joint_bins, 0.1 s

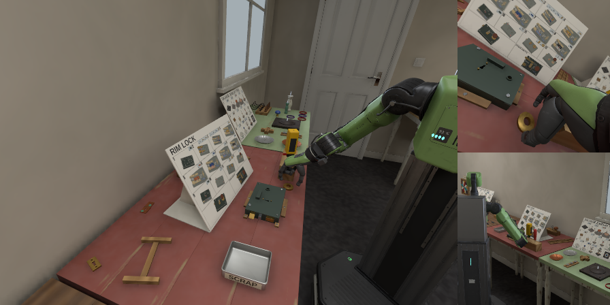R joints -17 39 139 -105 73, 337 -344 40, 0 -3 -100, 56 -83 2, 37, tips 15 11 124, 15 82 125, 6 44 74, -10 40 65. Torso joints 629. Base. Camera 930 203 550, -42 -78 -45, -89 46 3

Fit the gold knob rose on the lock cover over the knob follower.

128 127 127 128 130 99 128 128 128 128 128 128 128 128 128 128 128 128 128 128 128 128
